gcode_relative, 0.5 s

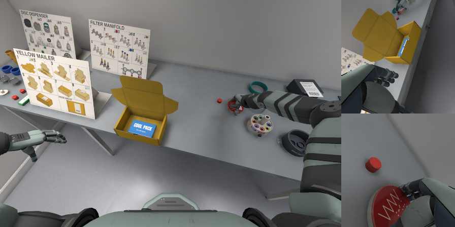R 633 -366 811, 4 0 -100, 99 -9 4, 81, tips 12 -13 102, 18 89 104, 3 89 105, -11 86 102. L 314 429 974, 0 0 -100, -70 71 0, 81, tips 13 10 103, 18 -89 104, 3 -89 105, -10 -90 102. Base. Head 0 55. Camera 126 1 1466, 57 0 -82, 0 -100 0

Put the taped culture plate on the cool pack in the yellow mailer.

T1 G91 G1 X-0.2 Y0.1 Z42.7 A0.0 B0.0 C0.0 S73.1
T1 M100 (thumb) -0.1 6.2 0.9
T1 M100 (index) 0.0 -3.6 0.9
T1 M100 (middle) -0.1 -2.0 0.5
T1 M100 (ring) -0.5 -1.7 0.7
T2 G91 G1 X0.1 Y-0.2 Z0.0 A0.0 B0.0 C0.0 S80.4
